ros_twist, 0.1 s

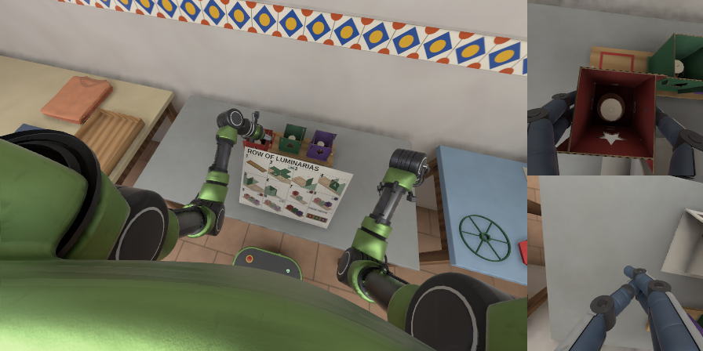R 508 -378 182, 0 1 -100, -26 97 1, 0, tips 0 28 138, 12 21 154, -12 23 154. L 631 195 162, 44 0 -90, 1 -100 0, 86, tips 0 51 145, 12 -52 146, -12 -52 146. Base. Camera 94 17 908, 43 12 -90, 27 -96 0

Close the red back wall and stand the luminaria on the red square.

right_twist: {linear: {x: 0.000, y: 0.000, z: 0.000}, angular: {x: 0.00, y: 0.00, z: 0.00}}
right_gripper: {position: 0.000}
right_thumb: {thumb_x: 0.000, thumb_y: 0.000, thumb_z: 0.000}
right_index: {index_x: 0.000, index_y: 0.000, index_z: 0.000}
right_middle: {middle_x: 0.000, middle_y: 0.000, middle_z: 0.000}
left_twist: {linear: {x: 0.011, y: 0.000, z: -0.001}, angular: {x: 0.00, y: 0.00, z: 0.00}}
left_gripper: {position: 0.071}
left_thumb: {thumb_x: 0.000, thumb_y: 0.000, thumb_z: 0.000}
left_index: {index_x: 0.000, index_y: 0.000, index_z: 0.000}
left_middle: {middle_x: 0.000, middle_y: 0.000, middle_z: 0.000}
cmd_vel: {linear: {x: 0.000, y: 0.000}, angular: {z: 0.00}}
